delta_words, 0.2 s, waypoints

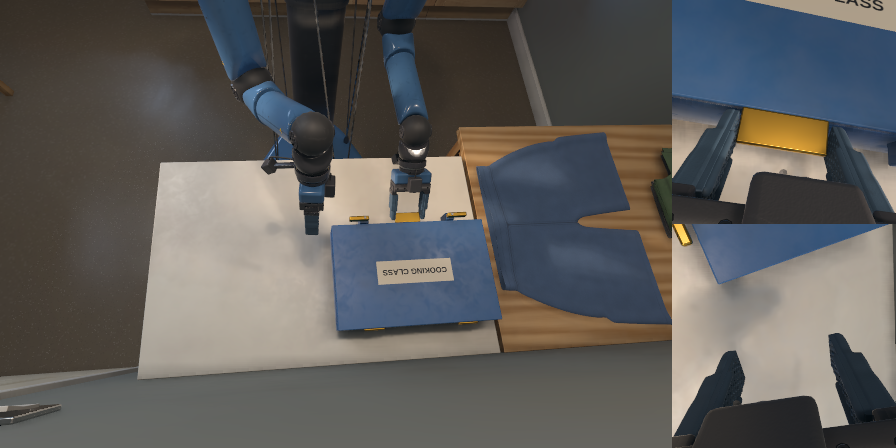R 0 726 259, 2 94 -35, -3 -35 -94, 70. L 258 861 320, 5 69 -72, -100 0 -7, 70. Base. Camera 947, 7 95 31, 100 -7 0

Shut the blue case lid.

R right 0 L right 1 down 2 near 1 tipaway 0 close 6 B500500500
